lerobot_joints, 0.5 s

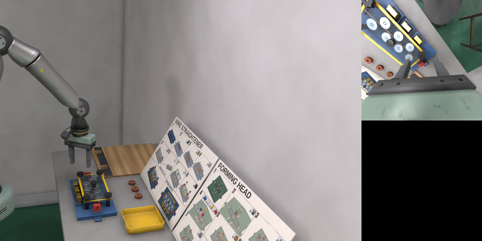R joints 31 11 -14 129 5 40 133, 309 -256 104, 1 0 -100, 1 100 0, 61. Torso joints 523. Base. Camera -945 -993 807, 91 25 -33, 29 -96 7
{"j1.pos": 30.6, "j2.pos": 11.3, "j3.pos": -14.3, "j4.pos": 129.1, "j5.pos": 4.6, "j6.pos": 39.7, "j7.pos": 132.5, "grip.pos": 55, "t1.pos": 522.6, "forward.pos": 0.0, "left.pos": 0.0, "turn_left.pos": 0.0}

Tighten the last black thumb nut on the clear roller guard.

{"j1.pos": 36.0, "j2.pos": 1.4, "j3.pos": -14.6, "j4.pos": 125.8, "j5.pos": 0.7, "j6.pos": 52.9, "j7.pos": 92.2, "grip.pos": 73, "t1.pos": 522.6, "forward.pos": 0.0, "left.pos": 0.0, "turn_left.pos": 0.0}
